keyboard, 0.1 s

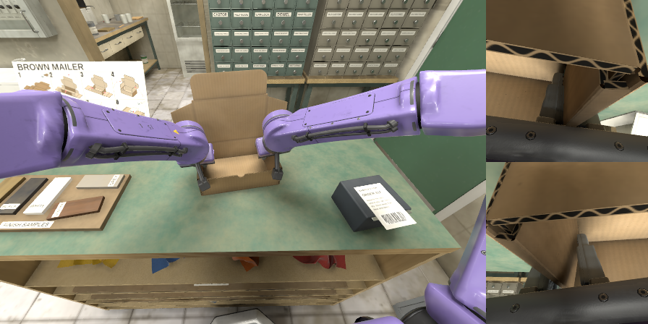R 86 416 458, 1 83 55, -98 12 -17, 27. L -138 425 423, -10 84 54, -98 0 -17, 13. Base. Head -9 45. Camera 454, 0 70 71, 100 0 0

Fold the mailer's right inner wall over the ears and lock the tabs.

R> d2 w1 x10 L> x13
